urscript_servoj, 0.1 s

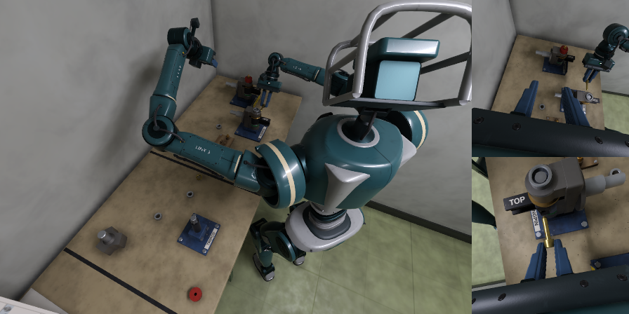R joints 81 13 -76 51 -77 96 -94, 544 -50 112, -30 34 -89, 75 66 0, 14. L joints 104 50 -77 82 -73 71 -15, 587 203 366, 46 -54 -71, -76 -64 -1, 40. Torso joints 435. Base. Camera -191 433 819, 55 -24 -80, -40 -92 0
servoj([1.4082, 0.2312, -1.3276, 0.8837, -1.3481, 1.6668, -1.6355]) # right
rq_move(222) # right
servoj([1.8155, 0.8693, -1.3422, 1.4341, -1.2694, 1.2399, -0.2550]) # left
rq_move(163) # left
set_torso([0.435])
set_base([0.000, 0.000, 0.0000])

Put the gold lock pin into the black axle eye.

servoj([1.3950, 0.2344, -1.3309, 0.9003, -1.3533, 1.6528, -1.6293]) # right
rq_move(255) # right
